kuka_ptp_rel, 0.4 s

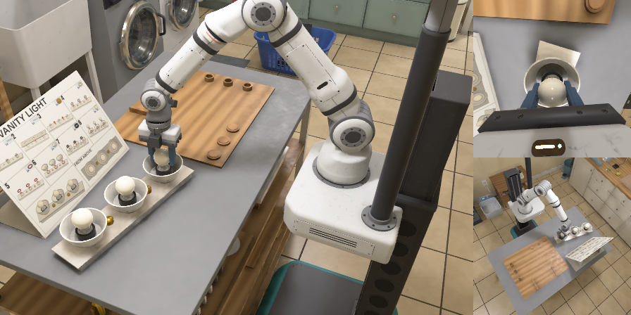R joints -20 33 106 0 41 101, 550 173 99, 0 0 -100, -99 -15 0, 48. Torso joints 552. Base. Camera -62 1081 1015, 29 -71 -64, -92 -40 2

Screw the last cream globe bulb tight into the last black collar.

PTP_REL {A1 0.00, A2 0.02, A3 0.09, A4 0.26, A5 -0.31, A6 47.34}
GRIP(42.1)
